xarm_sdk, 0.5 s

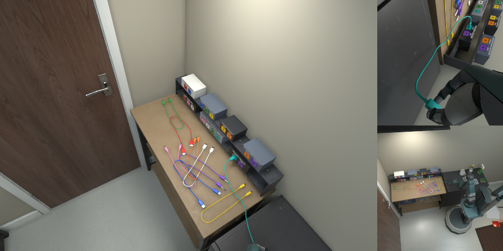R 98 -479 92, -49 -72 -50, 85 -52 -9, 4, tips 16 33 124, 16 60 126, 7 45 62. Base. Camera 150 -144 977, 56 -33 -76, -48 -87 3
arm.set_servo_cartesian([98.0, -479.5, 92.4, -170.4, 59.4, 66.9])
arm.set_gripper_position(37)
arm.move_thumb(16.2, 33.2, 124.4)
arm.move_index(16.2, 60.2, 125.7)
arm.move_middle(6.8, 44.7, 62.5)
base.move(0.0, 0.0, 0.0)

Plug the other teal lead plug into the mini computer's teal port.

arm.set_servo_cartesian([124.8, -468.0, 110.9, -178.6, 52.6, 58.5])
arm.set_gripper_position(0)
arm.move_thumb(16.2, 43.2, 121.4)
arm.move_index(17.2, 48.2, 120.7)
arm.move_middle(6.8, 44.8, 63.3)
